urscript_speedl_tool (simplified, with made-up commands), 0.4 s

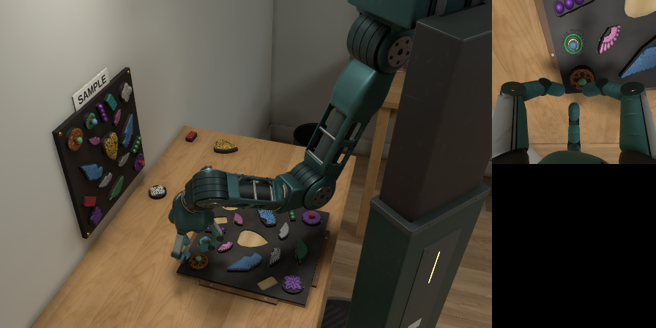R -127 853 782, -7 100 -4, 57 0 -82, 31, tips 0 -24 137, 20 12 136, -20 12 136. Base. Camera 906, 0 61 79, 100 0 0

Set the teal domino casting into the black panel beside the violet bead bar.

speedl(in_tool([-0.168, -0.072, -0.020, -0.14, -0.91, 1.37]), a=5)
rq_move(193)
set_thumb([0.000, 0.000, 0.000])
set_index([0.000, 0.000, 0.000])
set_middle([0.000, 0.000, 0.000])
set_base([0.000, 0.000, 0.000])
